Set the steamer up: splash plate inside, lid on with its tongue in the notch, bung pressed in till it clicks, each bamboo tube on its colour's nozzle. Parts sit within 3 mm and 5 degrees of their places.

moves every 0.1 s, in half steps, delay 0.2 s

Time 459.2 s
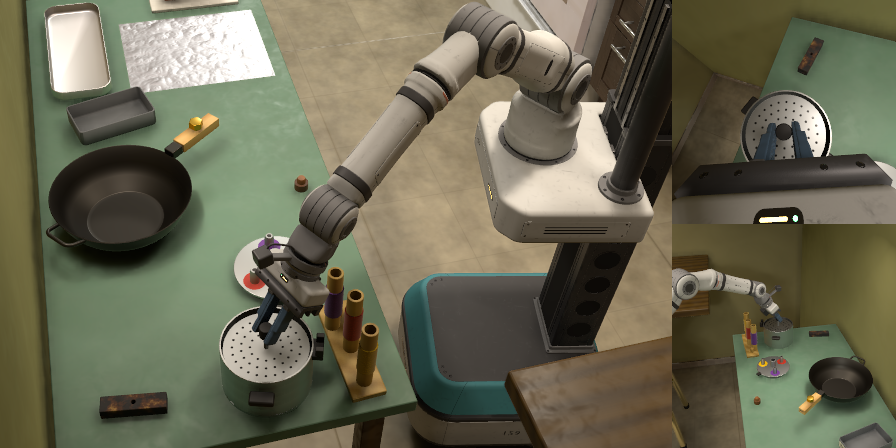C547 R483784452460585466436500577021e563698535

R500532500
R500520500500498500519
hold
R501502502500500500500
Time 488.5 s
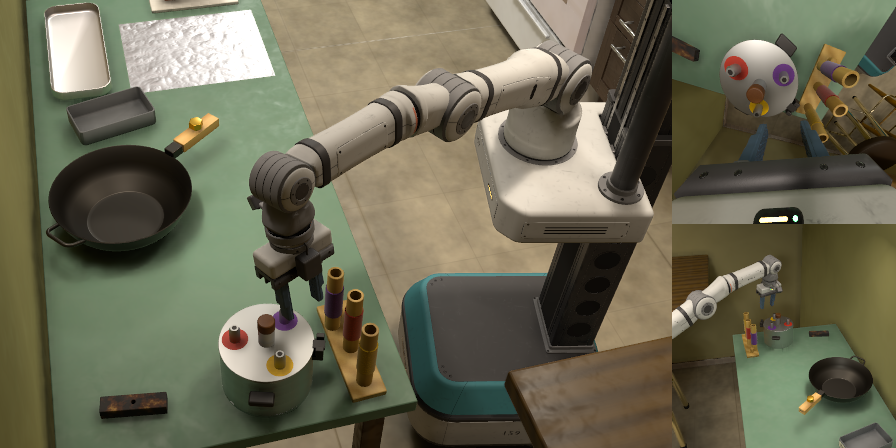C547 R501762453510599492569499573046e555721526

R543500500521450534500
R543502500517450535500
R542504497514450538500
R542506497509450539500
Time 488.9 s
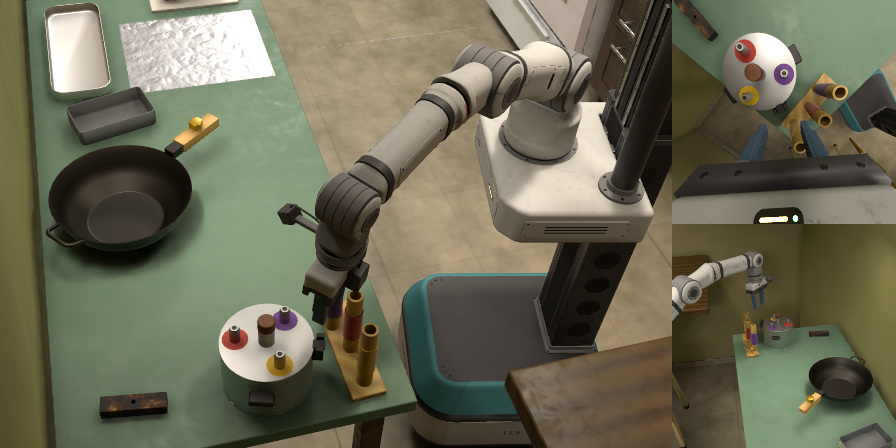C547 R510763452485599507538499593046e570703526

R542508497505450538500
R542514497504452538500
R537518498500458535500
R531524497498464528500
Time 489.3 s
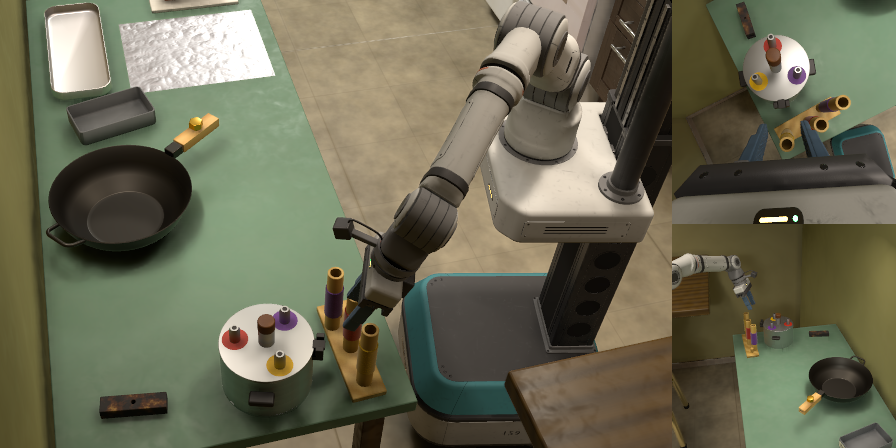C547 R519764452456590501502500600046e585688531

R521526499498476518500
R511524498500488508500
R504514499499496504500
hold
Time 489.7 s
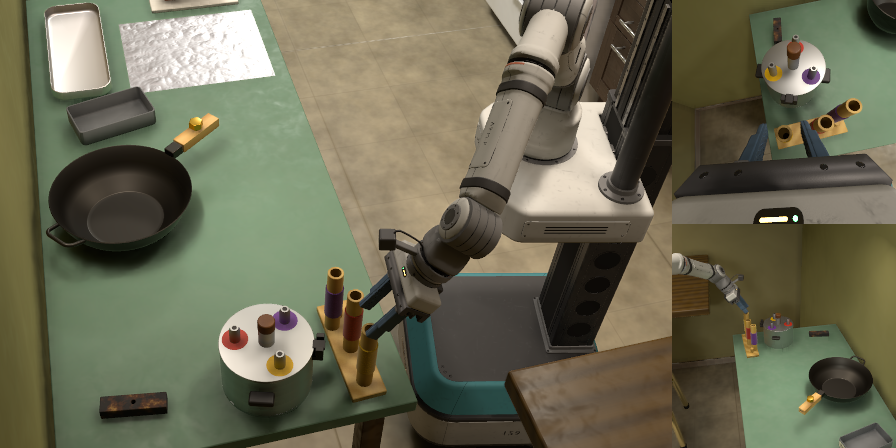C547 R524769451444582490483500598046e590683534

R500498502500500500500
hold
hold
R500500500
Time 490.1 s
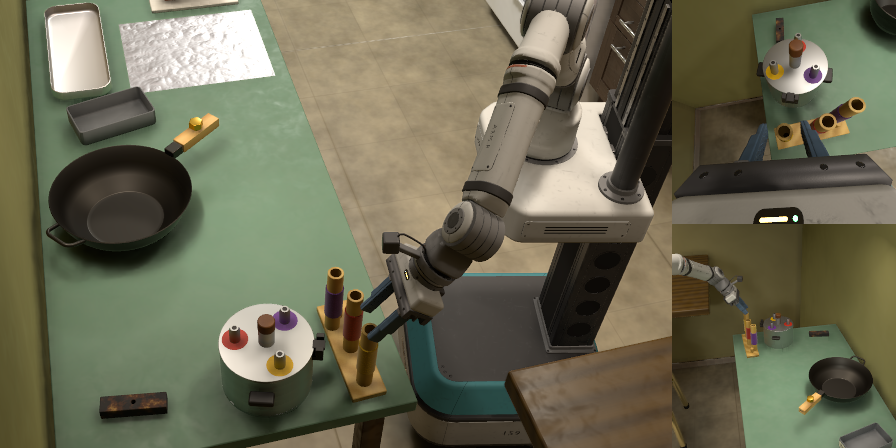C547 R524770451443582490482500598046e591682534

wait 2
R500508500
R498520500
R498534500
R498540500
R500532500
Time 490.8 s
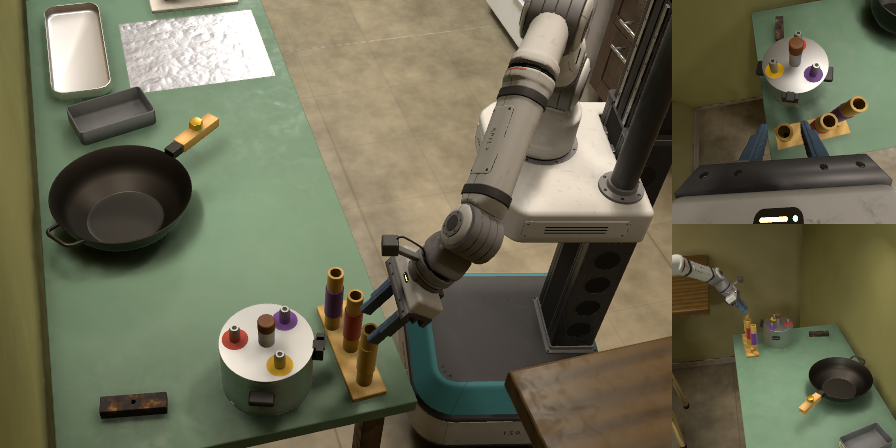C547 R524773451443582490482500598046e590684533

R500522500
R500510500
hold
hold
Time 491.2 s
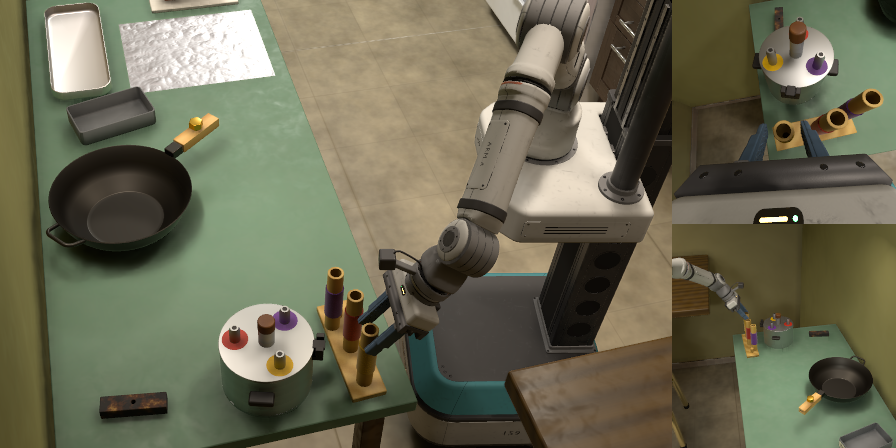C547 R523779451443582490482500598046e589686531

R500498500500500500460
R500498500500500500460
R500500500500500500460
R500500500500500500463
hold
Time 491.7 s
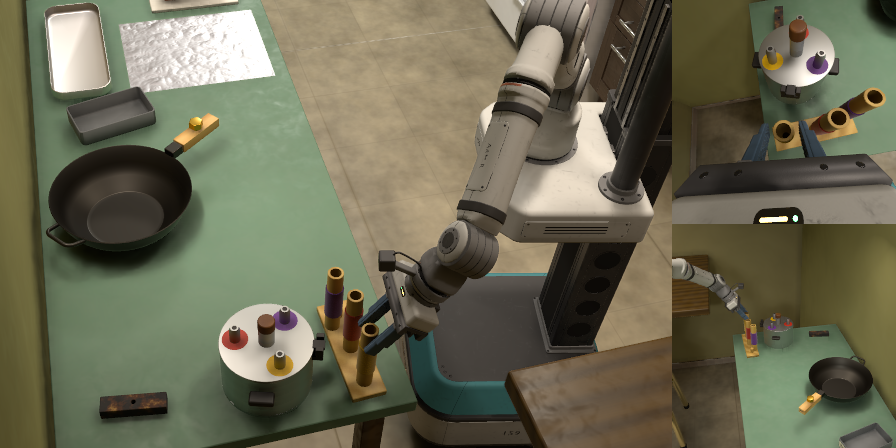C547 R523779451443582490482500598032e589686531

hold
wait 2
R500488500
R500472500
R500446500
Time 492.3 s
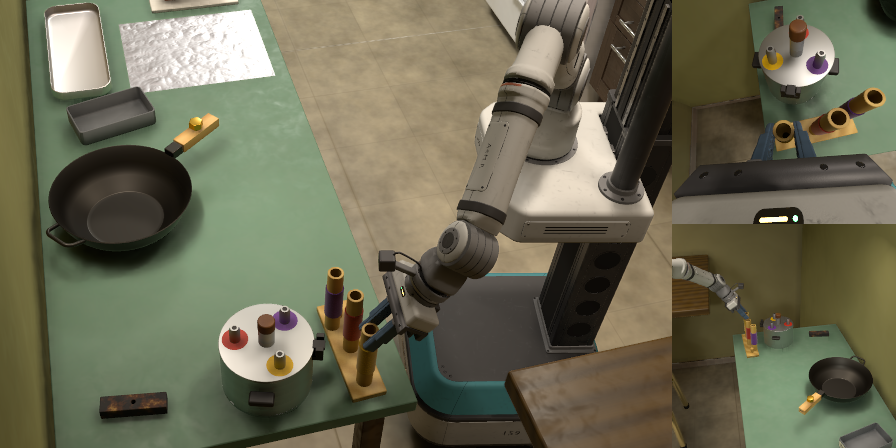C547 R523779451443582490482500598025e589686531

R496426499
R482406496500496500500
R463394491500492500500
R436402483500486500500
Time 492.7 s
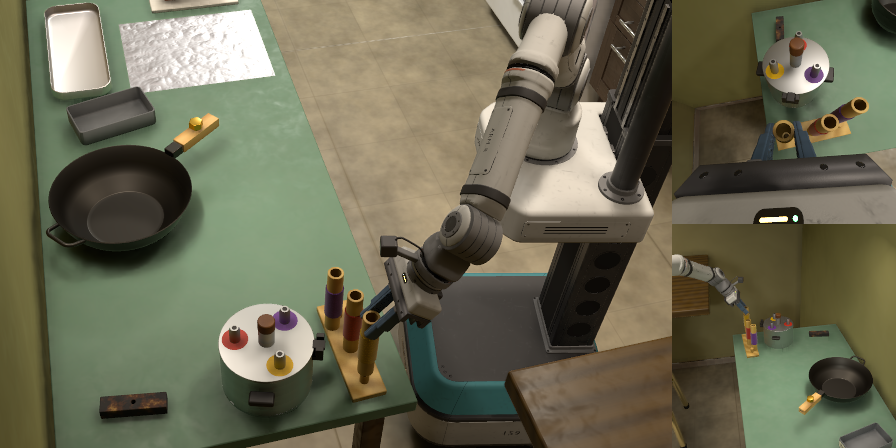C547 R523766451443582490482500598025e590681536

R415418476500482500500
R398440470500478500500
R394456471500478500500
R407478474500480502500
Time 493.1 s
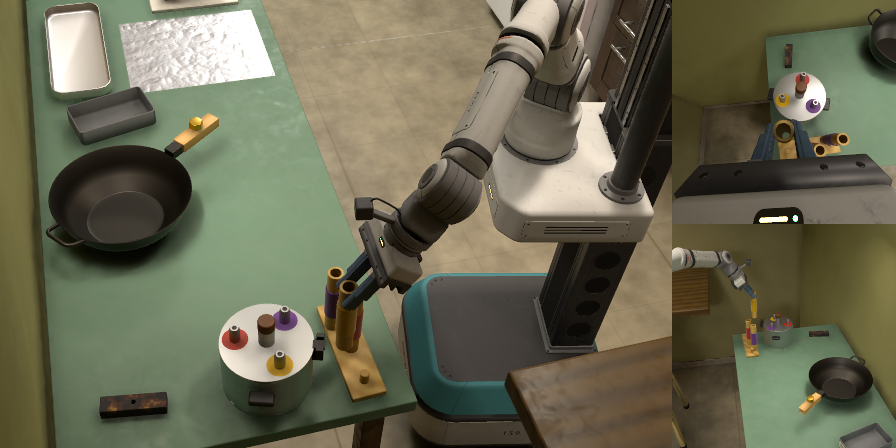C547 R508747447445582484471500596025e583684536

R427496479498484501500
R456510488498490501500
R481518495500494500500
R496512499
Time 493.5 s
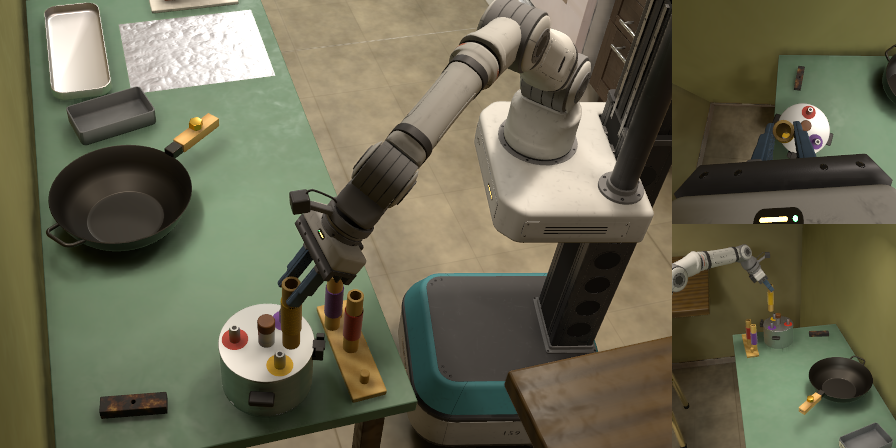C547 R490743442448582476459500591025e573694532

R500504500
R500500500
hold
hold
R502508499
